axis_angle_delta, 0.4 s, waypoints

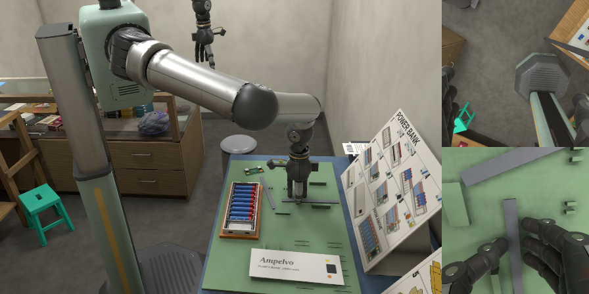R 482 -359 26, 1 -1 -100, 46 89 0, 13, tips 0 -16 145, 23 15 147, 0 15 147, -23 15 146. L 414 298 302, 0 0 -100, 0 -100 0, 126, tips 0 76 145, 23 -74 147, 0 -74 147, -23 -74 147. Base. Camera 0 -1123 735, 26 83 -50, 94 -34 -7

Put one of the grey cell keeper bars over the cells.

right position: -0.1 0.1 -0.1; rotation: 0.77 0.62 0.14 0.8; gripper: 0.3; thumb: 0.0 0.5 0.0; index: 0.0 -0.6 0.0; middle: 0.0 -0.6 0.0; ring: 0.0 -0.5 0.0
left position: 0.0 0.0 0.0; rotation: -0.09 -0.94 -0.34 0.1
base: 0.0 0.0 0.1
